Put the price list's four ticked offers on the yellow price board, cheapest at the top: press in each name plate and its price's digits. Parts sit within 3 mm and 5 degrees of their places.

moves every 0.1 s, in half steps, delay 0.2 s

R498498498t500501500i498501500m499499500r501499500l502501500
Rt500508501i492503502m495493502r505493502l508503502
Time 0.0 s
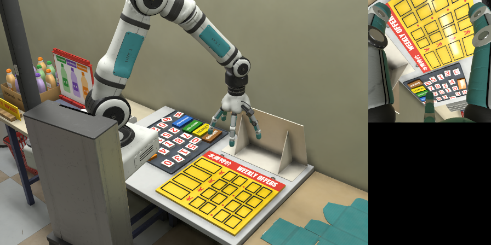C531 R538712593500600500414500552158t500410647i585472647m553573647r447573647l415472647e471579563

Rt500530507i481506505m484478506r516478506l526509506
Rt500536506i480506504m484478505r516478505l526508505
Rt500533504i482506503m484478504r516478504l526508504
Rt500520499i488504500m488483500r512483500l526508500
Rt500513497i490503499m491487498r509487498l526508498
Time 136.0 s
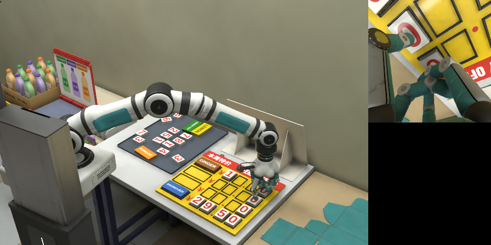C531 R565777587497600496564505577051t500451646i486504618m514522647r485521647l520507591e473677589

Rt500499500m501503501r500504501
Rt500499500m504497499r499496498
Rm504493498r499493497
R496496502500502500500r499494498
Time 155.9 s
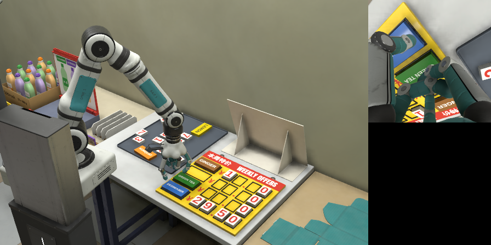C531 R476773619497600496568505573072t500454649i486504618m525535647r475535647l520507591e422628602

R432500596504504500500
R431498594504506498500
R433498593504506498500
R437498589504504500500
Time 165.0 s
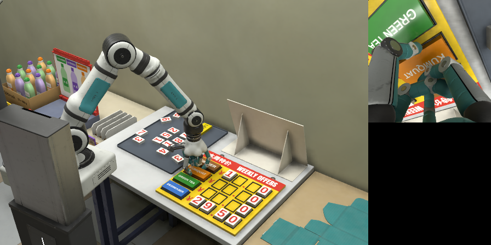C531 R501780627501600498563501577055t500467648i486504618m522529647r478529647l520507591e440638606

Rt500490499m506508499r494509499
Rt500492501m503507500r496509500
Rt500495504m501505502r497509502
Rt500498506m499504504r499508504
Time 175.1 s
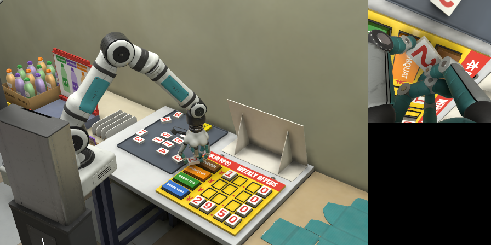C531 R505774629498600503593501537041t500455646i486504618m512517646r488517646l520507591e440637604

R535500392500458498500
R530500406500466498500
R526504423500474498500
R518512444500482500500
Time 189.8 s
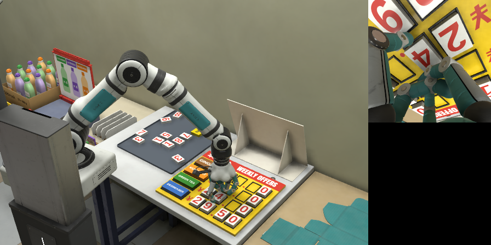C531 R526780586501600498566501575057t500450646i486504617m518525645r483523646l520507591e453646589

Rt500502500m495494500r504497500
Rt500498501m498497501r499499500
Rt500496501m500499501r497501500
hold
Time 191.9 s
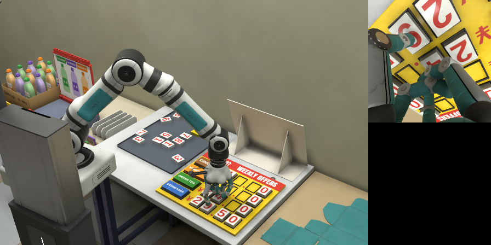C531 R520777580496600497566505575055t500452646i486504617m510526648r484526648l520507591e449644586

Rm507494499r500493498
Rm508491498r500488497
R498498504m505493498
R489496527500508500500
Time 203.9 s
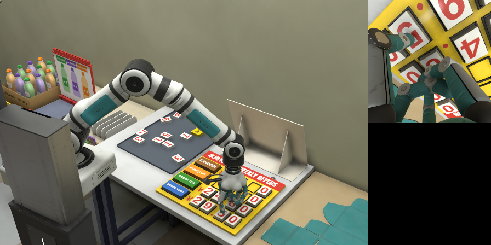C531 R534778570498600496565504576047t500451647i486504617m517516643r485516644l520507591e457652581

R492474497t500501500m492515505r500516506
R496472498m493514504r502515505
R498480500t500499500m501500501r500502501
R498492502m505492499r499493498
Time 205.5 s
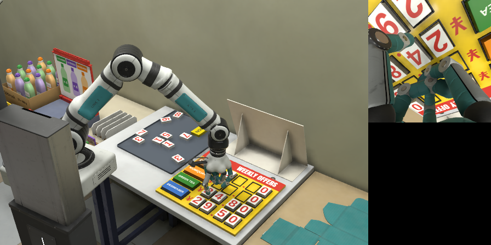C531 R516774599497600496567505574052t500451646i486504617m515521647r485522646l520507591e445640595

R435498609504504500500
R435498609504504500500
R435498609
R435498611502504500500
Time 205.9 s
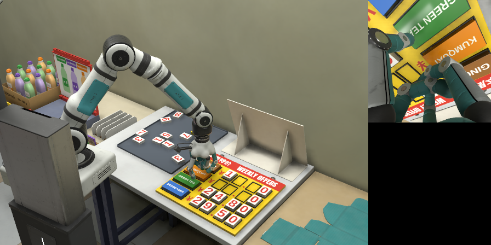C531 R505774620498600497569503572052t500451646i486504617m515521647r485522646l520507591e438636604

R437498609504504500500
R437496609504504500500
R435498609504504500500
R437498607
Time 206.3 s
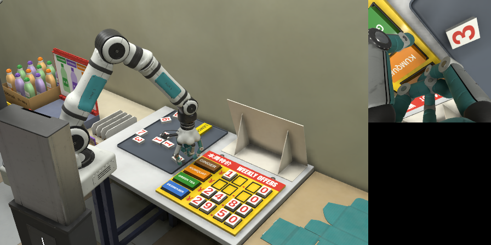C531 R491773644499600498571502570052t500451646i486504617m515521647r485522646l520507591e432635614

R440498603502502500500
R446500594502502500500
R452502581502502500500
R464508560502502500500
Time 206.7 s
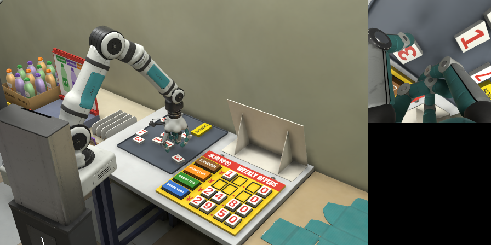C531 R477773670500600499573501569052t500451646i486504617m515521647r485522646l520507591e427636623

R478518539
R488520519
R495510507
hold
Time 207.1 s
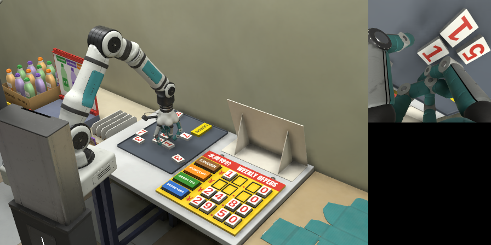C531 R471777680500600499573501568052t500451646i486504617m515521647r485522646l520507591e426639629

hold
hold
hold
hold
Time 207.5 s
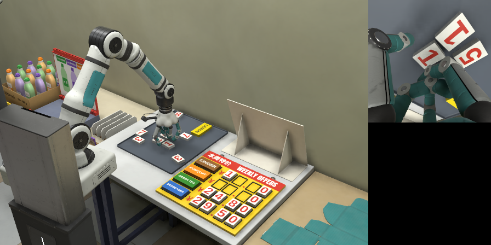C531 R471777680500600500573500568052t500451646i486504617m515521647r485522646l520507591e426639629

R502500498
hold
R502498498
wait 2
Rt500511500m504505500r496505500
Rt500521500
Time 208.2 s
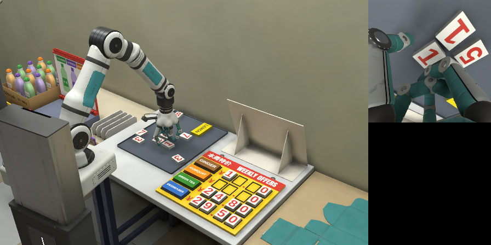C531 R472777680500600500573500568052t500451646i486504617m515521647r485522646l520507591e426639629

Rt500519500
hold
hold
hold
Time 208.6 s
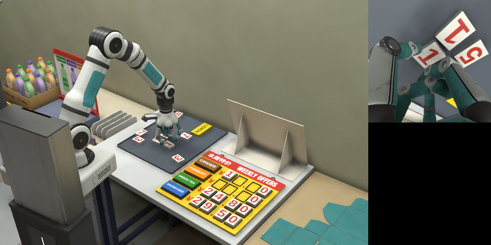C531 R472777680500600500573500568047t500471647i486504617m519526647r481526647l520507591e426639629

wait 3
R502510498
R502520498
R502524498
R500522496
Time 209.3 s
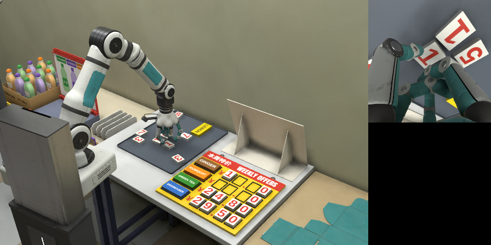C531 R472779680500600500573500568047t500471647i486504617m519526647r481527647l520507591e427640630

R500512496
R498504498
hold
hold
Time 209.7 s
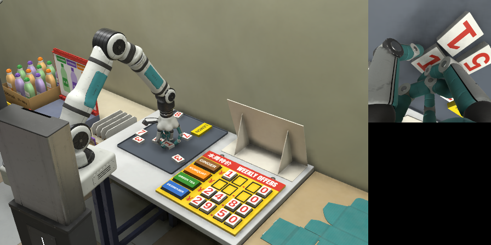C531 R472782680500600500573500568047t500471647i486504617m519526647r481527647l520507591e428641631

Rt500504500m496495500r504495500
hold
hold
Rt500503500m498497499r502497500
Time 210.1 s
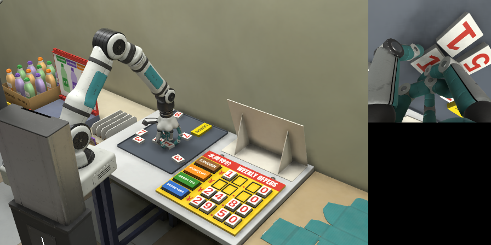C531 R472783680500600500573500568041t500474647i486504617m517524647r483524647l520507591e428641631

Rt500505499m497495498r503495499
Rt500508497m497494497r504494498
Rt500509496m496492496r505492498
Rt500511494m495491496r505491497
Rt500512493m495491495r505491496
hold
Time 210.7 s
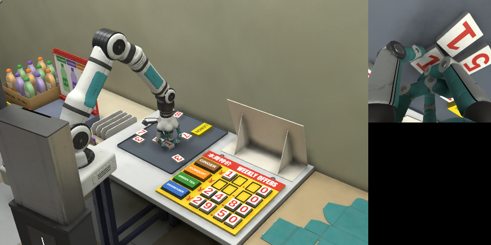C531 R472782680500600500573500568037t500475647i486504617m516522647r484522648l520507591e428641631

hold
hold
R503472494502504500500
R510446483502510500500
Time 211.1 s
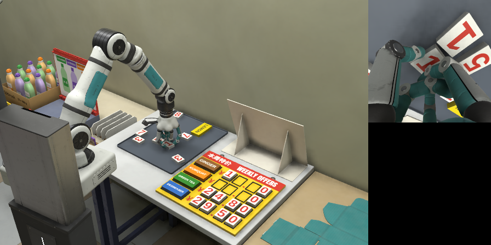C531 R472782680500600500573500568037t500475646i486504617m516522646r485522647l520507591e428641631

R533448454500522500500
R555470426498534500500
R569488406498546500500
R574496400498554500500
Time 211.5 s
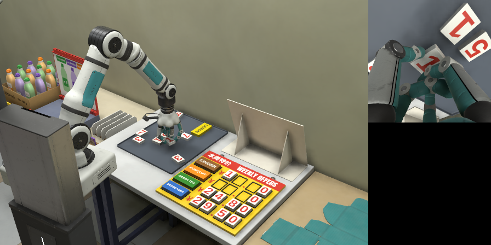C531 R478774671500600500583500556037t500475646i486504617m516522646r485522647l520507591e427637624

R575500396498560500500
R576500398498564500500
R576498398498566498500
R576498398498566498500
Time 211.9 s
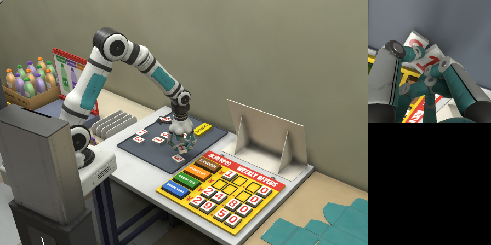C531 R492773652499600499598501522037t500475646i486504617m516522646r485522647l520507591e434637615

R576498398498566498500
R574500398496564498500
R570500400496558498500
R567500407498550498500
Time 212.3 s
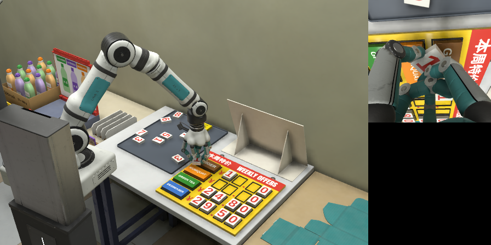C531 R508773630499600499596501473037t500475646i486504617m516522646r485522647l520507591e442639606

R560500417498542498500
R549504430498532498500
R535510450498522498500
R523516467500514498500
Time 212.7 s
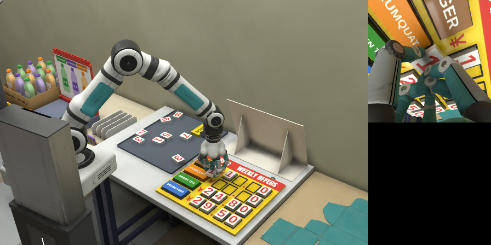C531 R522774611498600498581500441037t500475646i486504617m516522646r485522647l520507591e449644599

R510512485500508498500
R501504494
hold
hold
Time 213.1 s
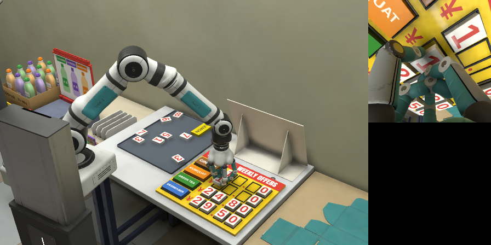C531 R526777605499600497575499433037t500475646i486504617m516522646r485522647l520507591e452646597

hold
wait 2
R496496500
hold
hold
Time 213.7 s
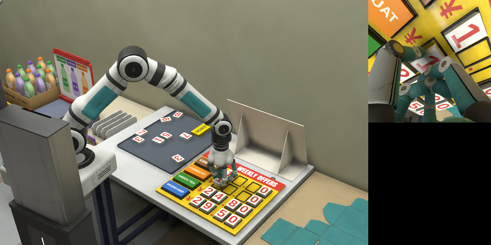C531 R526777605499600497575499434037t500475646i486504617m516522646r485522647l520507591e452646597

hold
R496506498498498500500
R496512498496498502500
R496514498
R498512500500500500500
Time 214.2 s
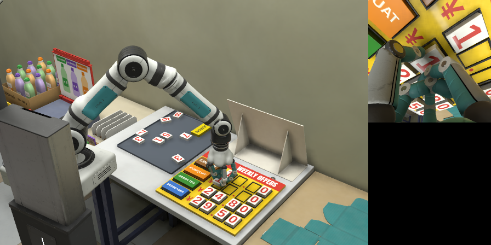C531 R526778605498600496575499434037t500475646i486504617m516522646r485522647l520507591e452647597

hold
R496500498
hold
R498498498
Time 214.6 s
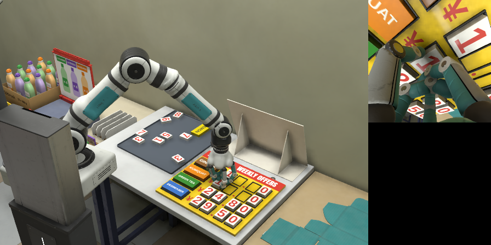C531 R526780605498600496575499434036t500475646i486504617m515522646r485522647l520507591e453648598

Rt500494500m503504500r497504500
Rt500491500m505507500r495507500
Rt500488500m507510500r493510500
Rt500494500m505507500r495507500
R498498500t500501500m501500500r499500500
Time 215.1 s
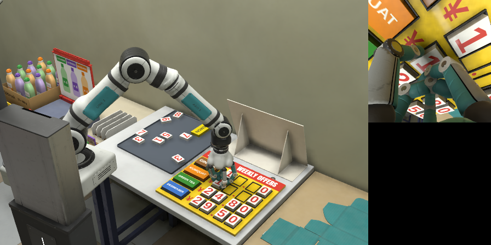C531 R526780605498600496575499434046t500469646i486504617m518526646r483526647l520507591e453648598

Rt500505501m498497501r501497500
Rm497496501r502496500
Rm497496501
Rt500501500m497494500r501498500
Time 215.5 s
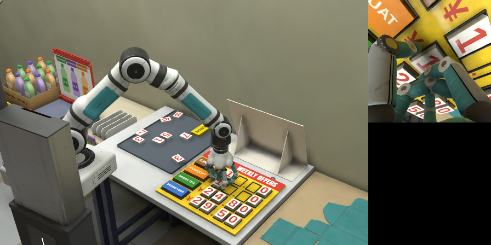C531 R526780605498600496575499434052t500468646i486504617m520529646r480528647l520507591e453648598

Rm497494500
Rm498495499
Rm500499499
Rm502501498
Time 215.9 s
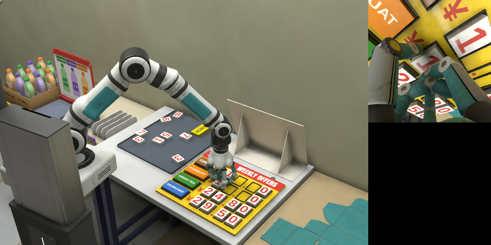C531 R526780605498600496575499434046t500470647i486504617m517524647r481526647l520507591e453648598

Rm504505499r498502500
Rm506507500
Rm503505501
Rm500501501
Rm498499501
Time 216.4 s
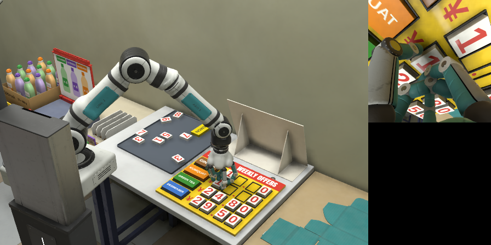C531 R526780605498600496575499434051t500470647i486504617m521529646r480528647l520507591e453648598

Rm497498502
Rm496497502
Rm496497501
Rm497497500
Rm499499498
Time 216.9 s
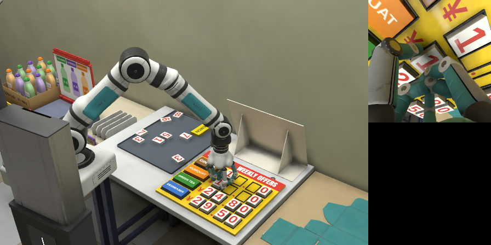C531 R526780605499600496575498434050t500470647i486504617m519527648r480528647l520507591e453647598

Rm502501497
Rm505504497
hold
R498494498m502502501
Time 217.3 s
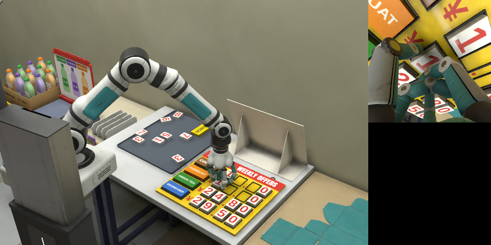C531 R526780605498600496575499434049t500470647i486504617m519526645r480528647l520507591e453648598

R498474498504500502500
R494458503510500503500
R478468516513500505500
R463490530511500505500
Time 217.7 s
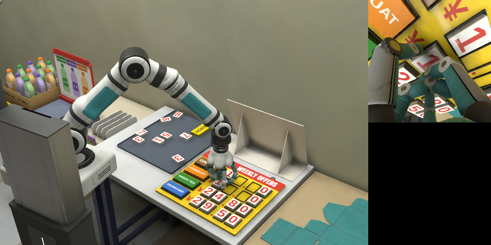C531 R526777605497600498575501434051t500470647i486504617m521529646r480528647l520507591e451646596

R470512525
R487526509
R498538500
R498542498
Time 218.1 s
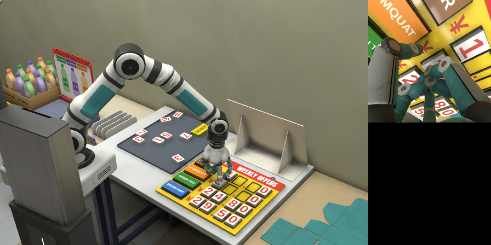C531 R520776610495600504575506435051t500470647i486504617m521528646r480528647l520507591e450644597

R494542501502500502500m500504503r502505502
R490534503m500508505r503509505
R490502503m497509505r507510504
R490474503m496511505r511511504
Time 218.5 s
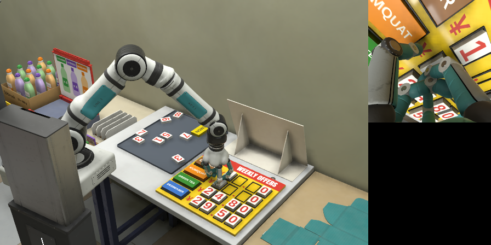C531 R521778609498600503575503434046t500470647i486504617m520523644r478523643l520507591e451645598

R496472500m496512504r509512503
Rm500503501r499500501
Rm503496498r493495499
Rm503492497r492492498
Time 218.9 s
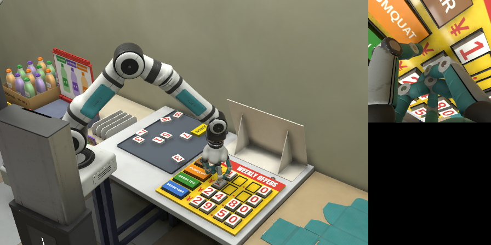C531 R520774610496600504575506435057t500470647i486504617m517536650r488537648l520507591e448643597

R498498504
R489496527m501497499
R480494556r499499500
R471494586
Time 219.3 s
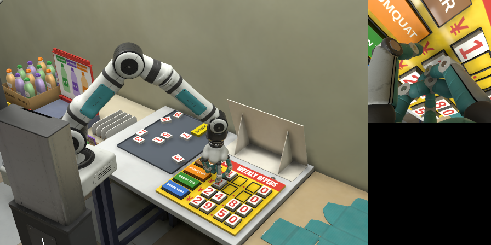C531 R520774611495600504575506434051t500470647i486504617m520529647r480529647l520507591e448643598

R465494604498498498500
R460496617
R458498621500498496500
R458498621500498496500
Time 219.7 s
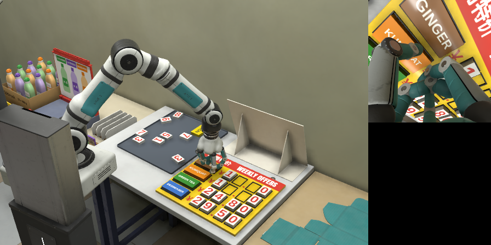C531 R514773630496600503576505435051t500470647i486504617m520528647r479528647l520507591e445642608

R457496623500498498500
R457498623500498498500
R458498621498498498500
R460498619498496498500
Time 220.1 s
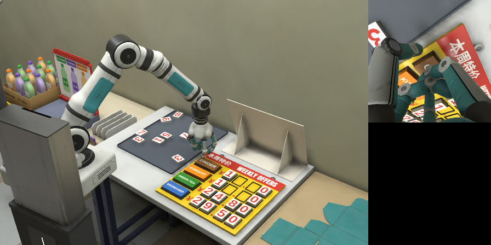C531 R505773660498600501577502436051t500470647i486504617m520528647r479528647l520507591e441643620

R462498613
R466500598
R473504583502500498500
R480514558
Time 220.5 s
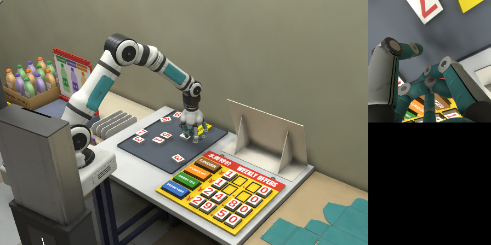C531 R497773684499600500578500437051t500470647i486504617m520528647r479528647l520507591e438647631

R488520535
R493516513
hold
hold
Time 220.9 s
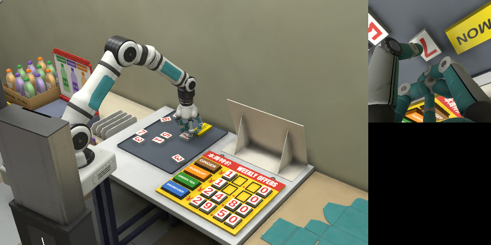C531 R494777694500600500578500437051t500470647i486504617m520528647r479528647l520507591e437651637

R502498498
R500498498500498500500t500486500m495493500r505493500
R500498498t500481500
R500498498500500500500m496494500
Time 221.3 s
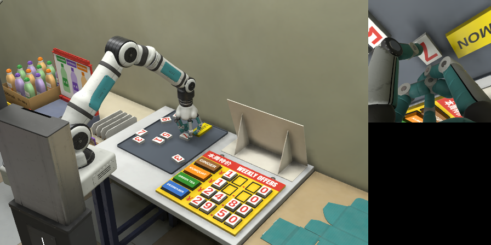C531 R494777694500600500578500438051t500469647i486504617m520528647r479528647l520507591e438651636

hold
hold
hold
hold
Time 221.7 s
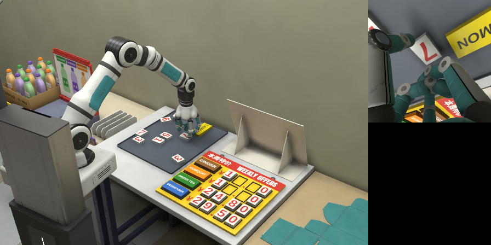C531 R494777693500600500578500438052t500451647i486504617m516522647r484521647l520507591e438651637

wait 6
R502498498
hold
hold
hold
R500510498
R502520498
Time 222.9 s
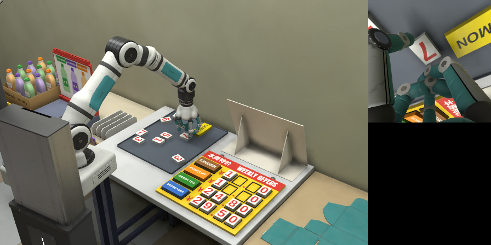C531 R494777693500600500578500438052t500451647i486504617m516522647r484521647l520507591e438651636

R502526498
R500522498
R498514496
hold
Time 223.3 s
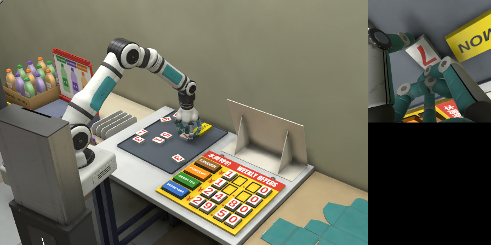C531 R495782693500600500578500438052t500451647i486504617m516522647r484521647l520507591e439654638

hold
hold
Rt500504500m496495500r504495500
hold
hold
